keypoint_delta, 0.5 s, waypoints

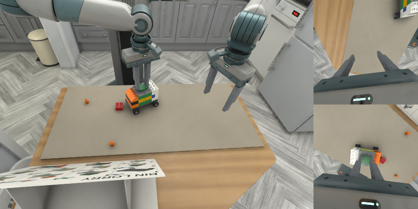R -39 468 530, 0 100 0, -87 0 -49, 30. L 241 437 435, 0 100 0, -50 0 86, 90. Base. Camera 594, 4 74 67, 100 -5 0

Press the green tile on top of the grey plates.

R500501499474500486526500516 L500499500 B500500500
